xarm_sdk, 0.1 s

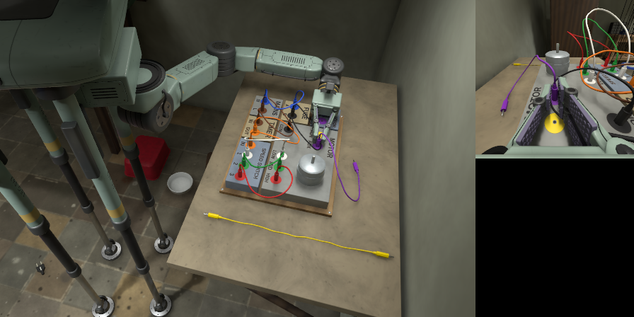R 703 -18 75, -33 -92 -22, -94 34 0, 11. Base. Camera 405 -749 845, 5 65 -76, 100 -8 0
arm.set_servo_cartesian([703.3, -18.1, 74.7, -179.8, -77.0, -110.2])
arm.set_gripper_position(75)
base.move(0.0, 0.0, 0.0)

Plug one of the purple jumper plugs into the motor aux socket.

arm.set_servo_cartesian([704.3, -18.2, 76.7, -179.8, -77.0, -110.2])
arm.set_gripper_position(181)
base.move(-0.1, 0.0, 0.0)
